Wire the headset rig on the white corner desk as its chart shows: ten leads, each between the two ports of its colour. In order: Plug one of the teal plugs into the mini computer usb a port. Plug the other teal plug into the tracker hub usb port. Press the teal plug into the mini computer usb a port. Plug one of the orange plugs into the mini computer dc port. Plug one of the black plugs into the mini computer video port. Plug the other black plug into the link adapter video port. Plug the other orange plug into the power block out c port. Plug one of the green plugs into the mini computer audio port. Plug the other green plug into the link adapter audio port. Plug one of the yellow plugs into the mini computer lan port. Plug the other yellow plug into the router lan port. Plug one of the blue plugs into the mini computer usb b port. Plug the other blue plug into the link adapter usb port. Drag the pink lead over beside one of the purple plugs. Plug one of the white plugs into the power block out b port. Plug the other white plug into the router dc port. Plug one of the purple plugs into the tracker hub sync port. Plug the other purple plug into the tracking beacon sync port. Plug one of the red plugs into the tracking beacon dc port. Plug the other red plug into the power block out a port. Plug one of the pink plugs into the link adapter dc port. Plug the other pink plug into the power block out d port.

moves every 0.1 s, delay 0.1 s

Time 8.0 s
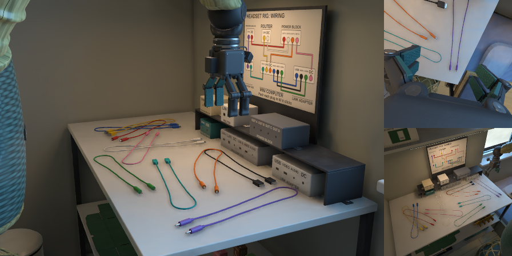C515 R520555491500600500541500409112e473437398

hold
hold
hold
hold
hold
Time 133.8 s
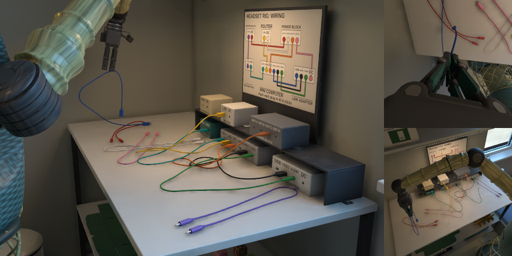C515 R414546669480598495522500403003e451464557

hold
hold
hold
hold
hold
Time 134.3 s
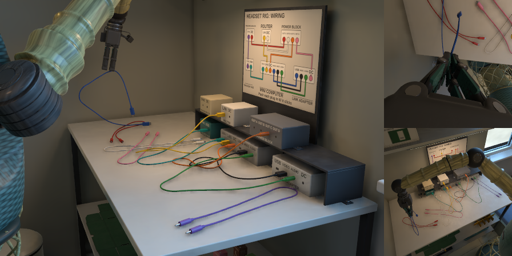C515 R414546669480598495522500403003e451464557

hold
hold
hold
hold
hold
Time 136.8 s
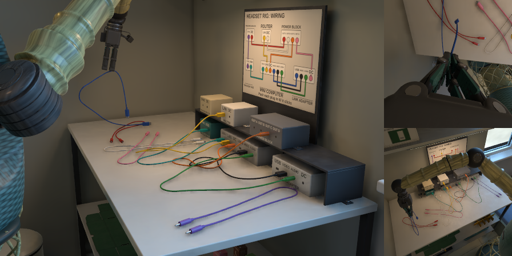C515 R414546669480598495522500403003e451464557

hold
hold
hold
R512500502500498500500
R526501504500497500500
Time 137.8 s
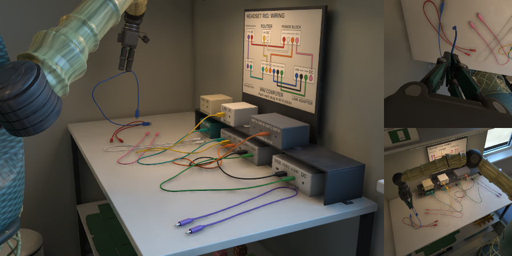C515 R435547673480598493531500405003e460473559

R535510508500498499500
R531511508
R528514508500499500500
R523518506
R516522503
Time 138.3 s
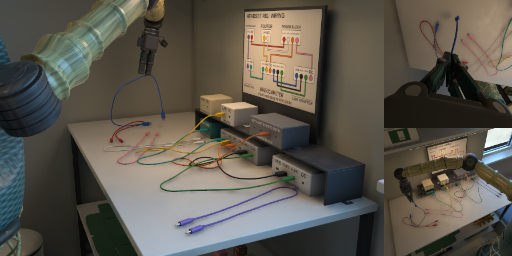C515 R453553678480598492534500406003e464483563

R497522496
R478519489
R469518486e502487492
R469520486e502491494
R471523487e500493496
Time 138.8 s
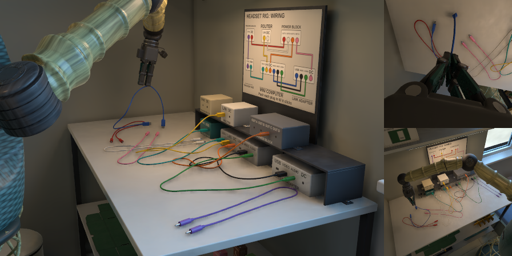C515 R446564674481598493534500406003e466480561

R472524487e498495498
R472524488e497497499
R473525488e496499501
R475527489500500500500e496501503
R477528490
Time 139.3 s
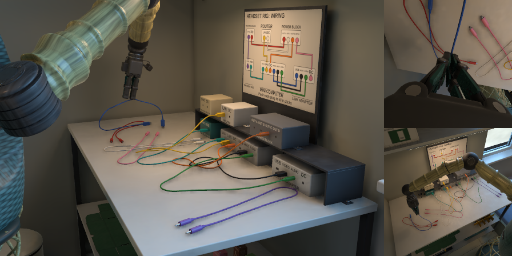C515 R431578667481598493534500406003e464479561

R479527492
R480527492
R482528493
R485528493
R487527494e498510506
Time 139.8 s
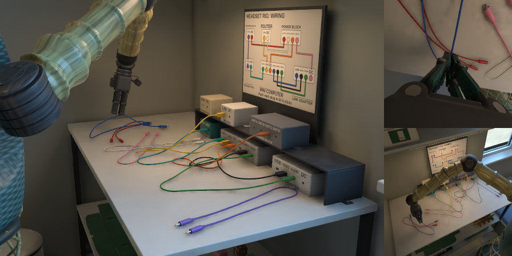C515 R421593662481598493534500406003e460482564

R488526495e499511506
R489524495e498510506
R491519496
R495511498
hold
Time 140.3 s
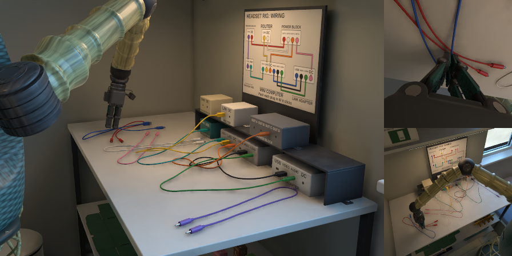C515 R415606660481598493534500406003e459486567

hold
hold
hold
hold
R500500500500500500511
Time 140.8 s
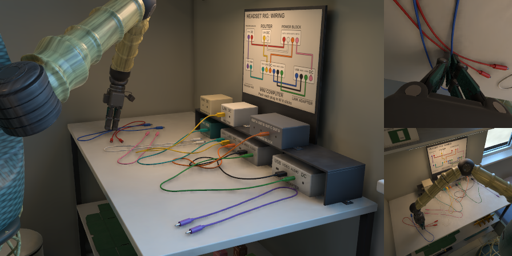C515 R415606660480598493534500406003e459486567

hold
hold
hold
R500494500
R500484500
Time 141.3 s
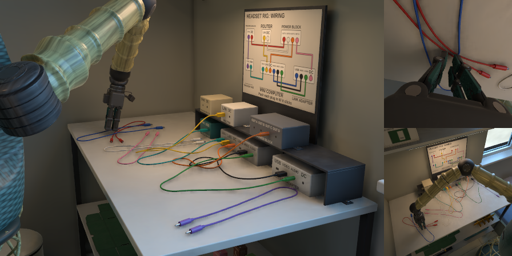C515 R415606660480598493534500406014e459486567

R504477502500500499500
R512477505501500498500
R524483511501501497500
R536491516501501495500e505503499
R543496520502501494540
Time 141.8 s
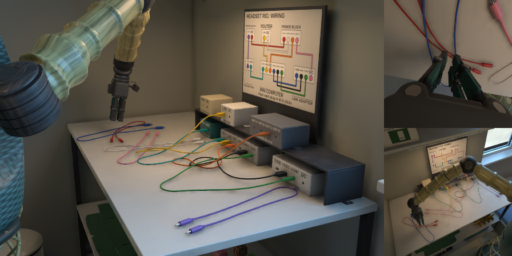C515 R425596664485599495533500406014e460482565

R545499520502501493540
R544500520502501493540
R544500520503501493531
R543502519503501493500e503513505
R538505517502501494500
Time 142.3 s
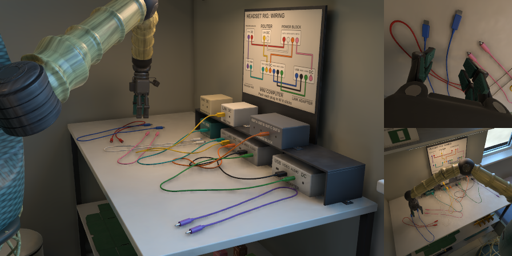C515 R449596675496600499531500405066e461488567

R529508514502501495500
R518510509501500496500
R509508505
hold
R501501500
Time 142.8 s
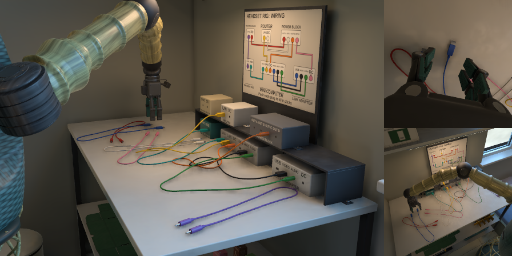C515 R458600680501600500531499405066e461494570

hold
hold
R500511499501501500462
R500522498
R500524498
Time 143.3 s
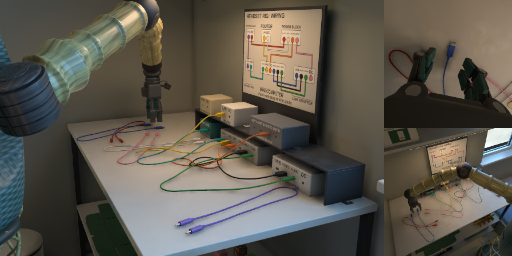C515 R458605680501600501530500405043e461496570

R500519499
R500512500
R499508500
hold
hold
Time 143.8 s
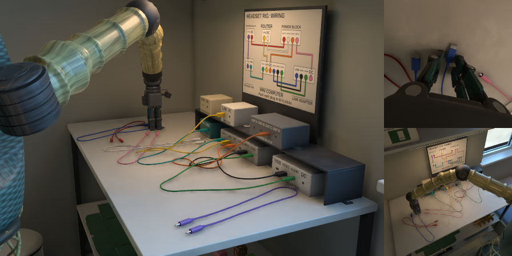C515 R458611679501600501530500405028e461499572

R500501500500500500472
hold
hold
hold
R500498500
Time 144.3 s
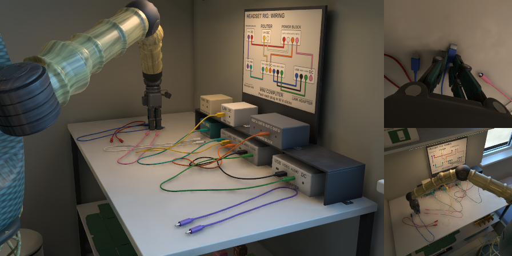C515 R458611679501600501530500405015e461499572

R499488500e502494497
R499475499e502486494
R497465495e501478492
R495460492e500472489
R491456487e500466485
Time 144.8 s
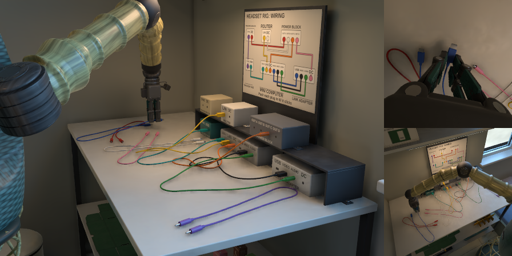C515 R457598678502600501530501405015e462490568

R487453482499499500500e500462481
R485451479e499461479
R485450479e498462477
R486451478499499501500e499463476
R487452475e500464474
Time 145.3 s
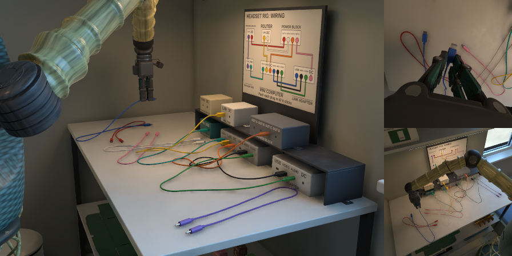C515 R450572667502600501532501405015e462468556

R491455470499499500500e503464470
R496459464499499500500
R503466458499499501500
R509474454499499501500
R516483451499499501500e520476457
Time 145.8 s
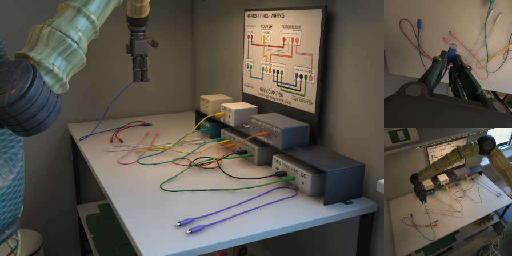C515 R449552647501600501534501406015e466449536

R520490450499499500500e524481456
R524498450499499500500
R526503451
R528507452499499501500
R530509454e526497461
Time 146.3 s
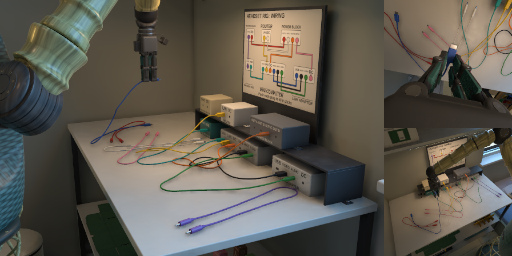C515 R462551620501600501535501407015e478441513

R532512455499499500500e526500463
R533514457e524501465
R534516460499499500500e523504467
R536518462499499500500e523507469
R538521465499499500500e523509472
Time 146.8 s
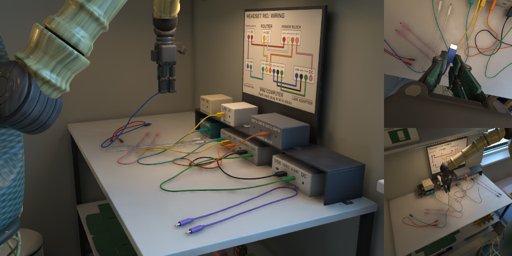C515 R481559598500600501537501407015e492443494

R539522468e523511475
R540525473499499499500e522514480
R541528476e522516484
R542529479499499500500
R542530481500499500500
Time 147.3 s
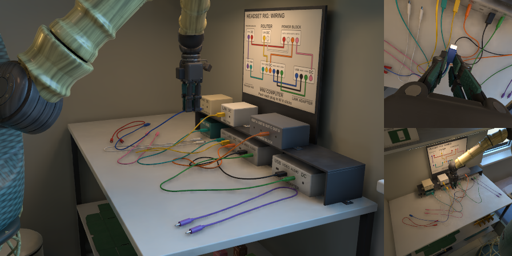C515 R503573584500600500539500408015e505451483

R540531483e520520490
R537532484500499499500e519521492
R529533488e516520499
R520534493
R511535497500499499500
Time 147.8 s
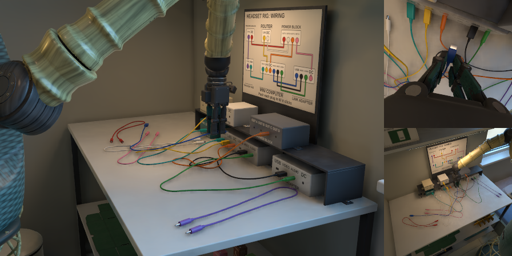C515 R521591577500600500540500408015e515462481

R505535500e508515515
R506527502
R508518503
R505508502
R500502501
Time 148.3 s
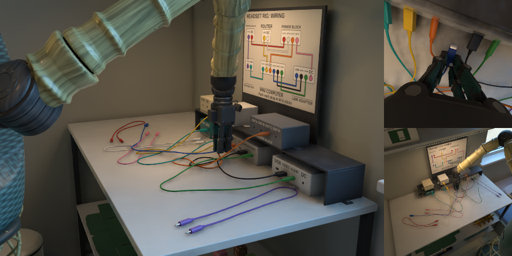C515 R525604578500600500541500409015e518468487

hold
hold
hold
hold
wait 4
R506499505
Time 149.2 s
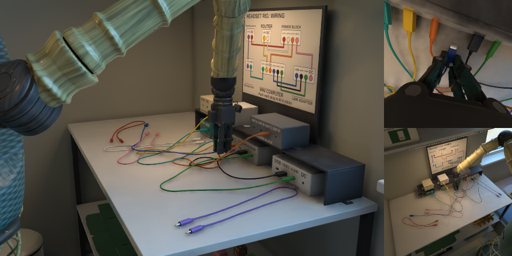C515 R525604578500600500541500409015e518468487

R513499509500500501500
R514500509
R512501506
R509499504
R507498504
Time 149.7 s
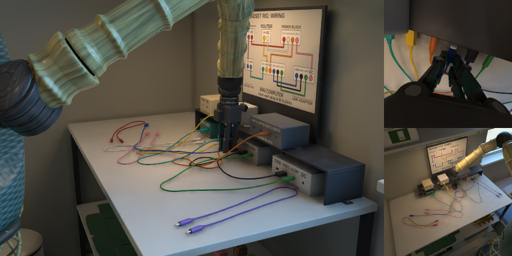C515 R531604582499600500541500409015e519471489

R508500504e503506500
R509500505
hold
hold
hold
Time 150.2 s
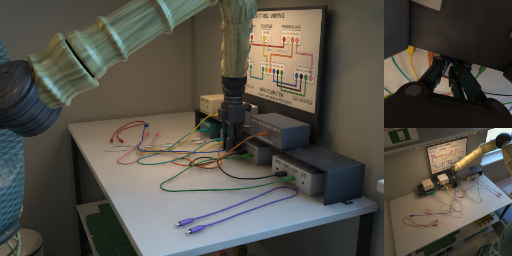C515 R533604583498600499540500408015e520473489

R501499501
R498499500
hold
R498499500
hold
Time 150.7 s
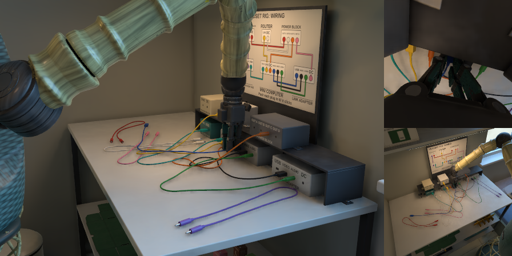C515 R533604582499600500540500409015e520472489

hold
R498499500500500500510
hold
hold
hold
R498494499
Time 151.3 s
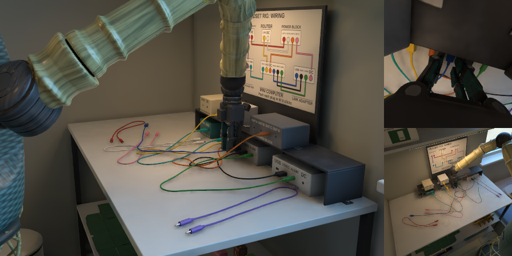C515 R532604583499600500540500409025e520472489

R495482498500499500500
R494468498500497500500e496487485
R496458499500494499500e496486480
R495454504500492499500e494485483
R490453512500490499500e491485491
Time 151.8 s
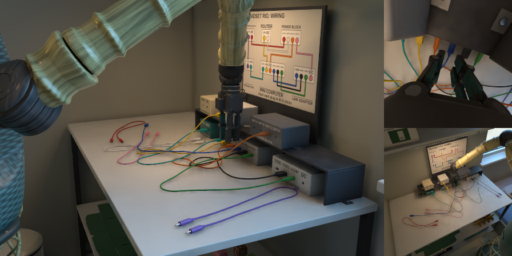C515 R531589582500600500546500411025e517465481

R482460524500488499500
R473472535500487499500
R469486542500488500540
R467495544500489500540e489500538
R466499545501490500536e489503540
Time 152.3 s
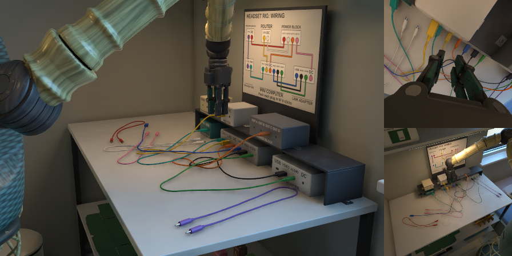C515 R518574598501600501564500423039e510461493

R466500545501490499500e486503540
R464500546501490499500e484504541
R464500547501490500500e484506540
R465500546502490500500e483507539
R466500545502490500500e482508538
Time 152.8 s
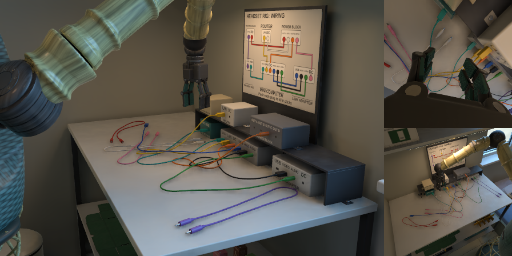C515 R499574622502600501578500437066e501463515

R466500545501490499500e482509538
R465500545501490499500e481511538
R465501545502490500500e479512537
R466500545502490500500e478514536
R466499545502491500500e478515536
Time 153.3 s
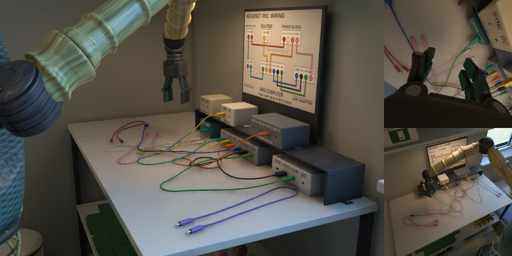C515 R480574646502600503588500453066e490470536

R466500545502491499500e476516536
R466501545502490499500
R466500545501490500500
R466502545501489500500
R467507544502489499500e472527534
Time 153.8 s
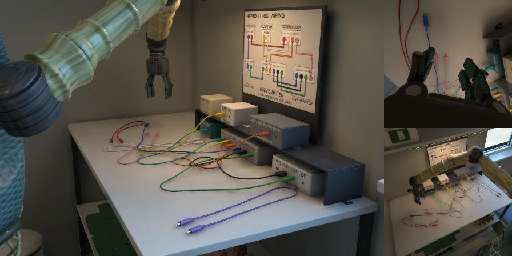C515 R462574670502600505595500469066e474480556

R469517541502488499500
R473530535502487500500
R480540526502487500500
R489544516502489500500
R496540508502492500500e500525509
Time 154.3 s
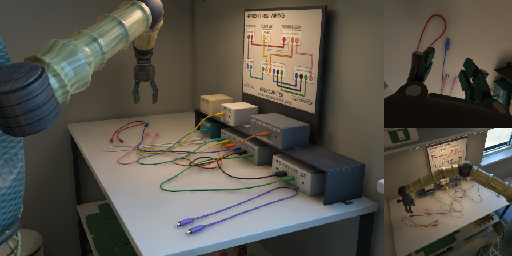C515 R447588688500600507600500492066e463499571

R499532502502494500500e505518504
R500519500502496500500e504509502
R501508499e503503500
Re502500500
hold
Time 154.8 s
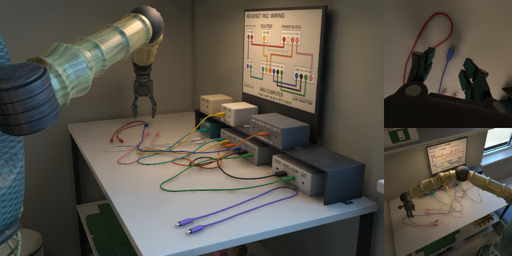C515 R447600690500600509600500500066e464504572

hold
hold
hold
Re492493502
R500499500e483486503
Re478484505
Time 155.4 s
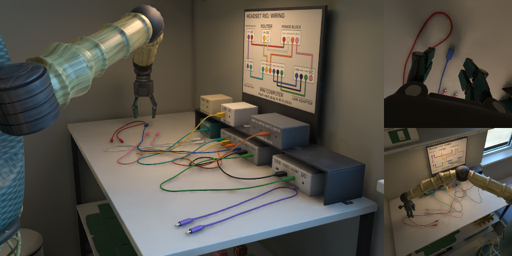C515 R447600689500600509600501500066e461501572

Re478485504
R500499500500500499500e477486504
Re476488505
Re475489505
R500498501e475491504
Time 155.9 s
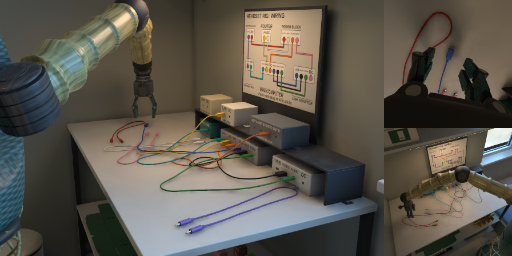C515 R447600689500600509600500500066e449494574

Re477493504
hold
R499499500
hold
hold
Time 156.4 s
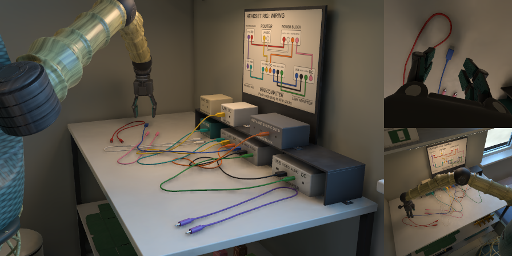C515 R447600690500600509600500500066e443492575

R500510493500502500462
R501520487500504500500
R501523489500503500500
R500520495500502500500
R500515498
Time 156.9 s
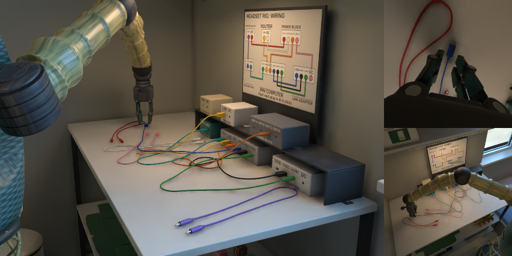C515 R447607686500600509600500496028e443493576

R500509499
R500503500
hold
hold
R500501500500500500472
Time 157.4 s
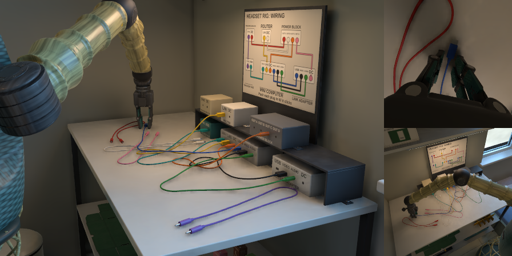C515 R447611686501600509600500495028e443494576

hold
hold
R500500500
R500493500
R500482499
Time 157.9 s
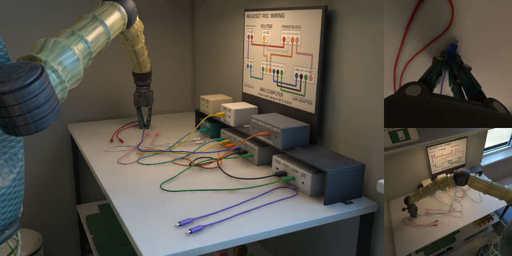C515 R447610686500600508600500495015e443493576

R499469497500501500500
R497462493500503500500
R495458488500505500500
R492455481499507500500
R491452477499509501500
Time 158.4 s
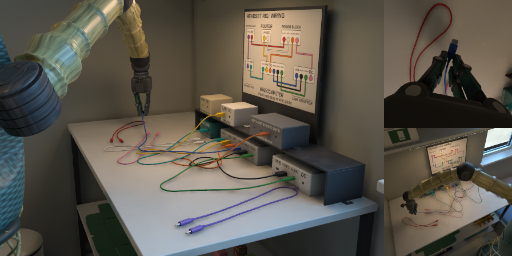C515 R445590680501600509599500488015e441477569

R490451475498510501500
R491453473498511501500
R491454471498511500500
R494456467498510500500
R496460462498510501500
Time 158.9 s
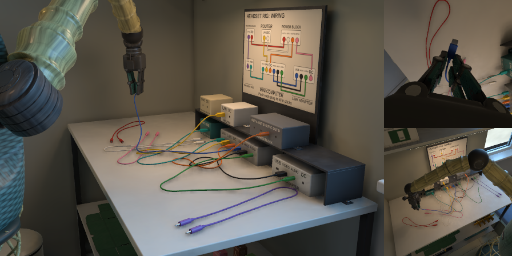C515 R441565665502600507595500469015e434454554

R500466457499510501500
R504471453499509501500
R506477450498508501500
R508483448498508500500
R510487447498508500500
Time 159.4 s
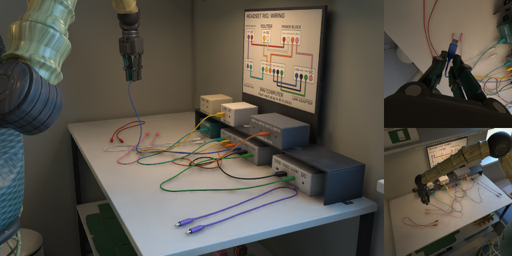C515 R443551640503600506589500454015e431434532

R512491447498507501500
R514494446499506501500
R514497446499505500500
R514497446498505500500e504482461
R514497447498506500500
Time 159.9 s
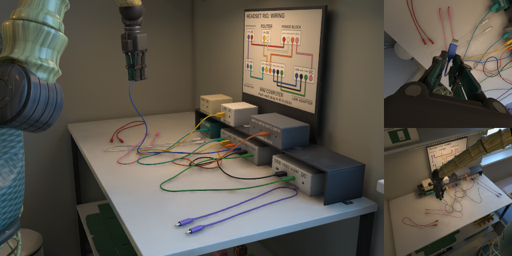C515 R451548611502600505583501445015e433422511

R515497446499506500500
R515497446499506500500
R515498446499506500500
R517500448499506500500
R517501457499505500500
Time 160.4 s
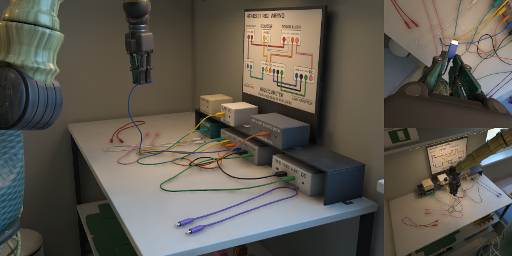C515 R459547582502600504577501436015e434414489

R512501473498503500500
R508501485498502500500e518500485
R507502488e541505478
R508502486499501501500e559510470
R508502487500502501500e570517467
